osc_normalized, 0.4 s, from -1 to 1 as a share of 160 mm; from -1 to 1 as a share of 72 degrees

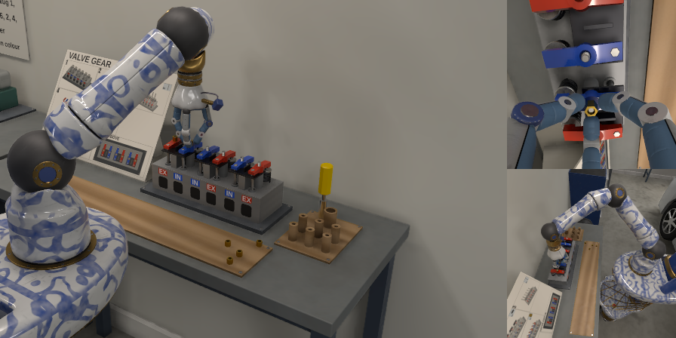R 567 65 145, 0 0 -100, -82 58 0, 17, tips 0 -17 147, 15 8 146, -14 8 146. Base. Camera -567 -798 737, 78 46 -43, 52 -85 4

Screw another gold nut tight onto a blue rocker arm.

[0.000, 0.000, 0.000, 0.001, 0.000, 0.016, 0.76, 0.000, 0.000, 0.000, 0.000, 0.000, 0.000, 0.000, 0.000, 0.000, 0.000, 0.000, 0.000]
